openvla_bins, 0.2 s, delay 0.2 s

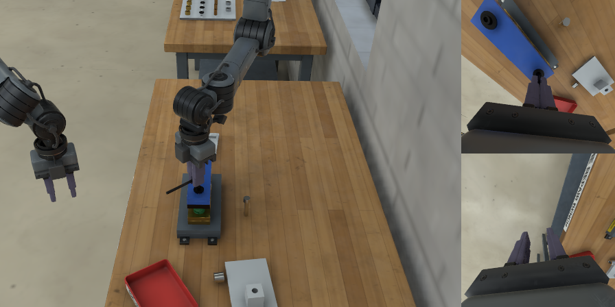R -398 92 1198, -2 79 61, 93 -21 31, 36. L -82 61 1213, -1 79 61, 64 48 -60, 5. Base. Camera 963, 2 -79 -62

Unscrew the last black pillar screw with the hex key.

128 128 128 128 128 128 97 128 128 128 126 113 116 0 128 128 128
